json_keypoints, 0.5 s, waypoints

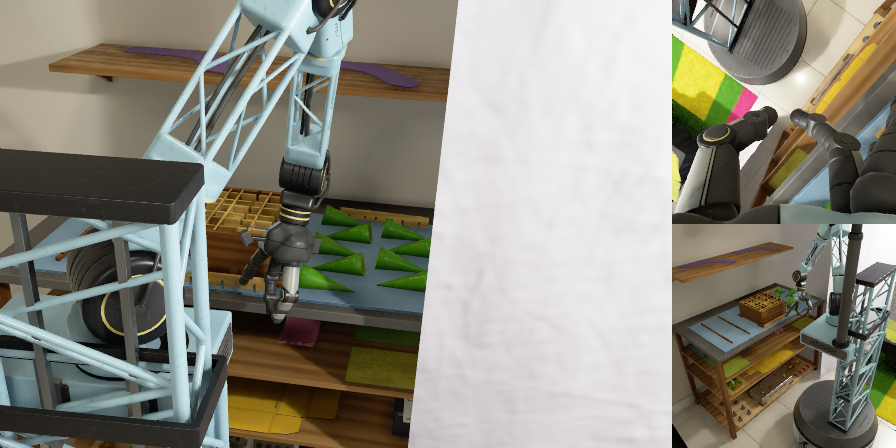R 414 -146 48, -27 15 -95, 86 48 -16, 15, tips 0 -20 176, 30 125 157, 0 18 178, -30 125 156. Base. Camera -720 -345 781, 90 7 -43, 9 -99 4
{"arm": {"points": [445.4, -164.6, 162.4, 398.3, -154.8, 51.0, 428.8, -137.9, 45.2], "thumb": [0.0, -20.4, 175.9], "index": [30.3, 124.7, 156.7], "middle": [0.0, 18.3, 177.8], "ring": [-30.3, 125.1, 156.4]}, "base": [0.0, 0.0, 0.000]}

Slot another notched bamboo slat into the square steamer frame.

{"arm": {"points": [452.9, -44.5, 162.8, 405.9, -34.7, 51.4, 436.5, -17.7, 45.7], "thumb": [0.0, -20.2, 175.3], "index": [30.3, 124.8, 156.6], "middle": [0.0, 18.1, 178.0], "ring": [-30.3, 126.1, 155.8]}, "base": [0.1, 0.0, 0.000]}
